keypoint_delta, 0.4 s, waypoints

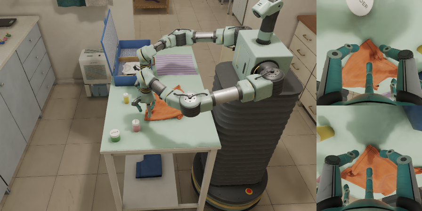R -79 950 1228, 0 100 -5, 96 2 29, 56, tips 0 -36 147, 31 18 147, -31 18 147. L -67 950 1035, 0 100 5, -98 -1 21, 56, tips 0 35 147, 31 -18 147, -31 -18 147. Base. Camera 1855, 0 66 75, 100 1 0

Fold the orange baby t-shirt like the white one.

R499546500497500498505500501t500500500i501500500m499501500 L500547501495500501504500498t500500500i500500500m500499500 B500500500
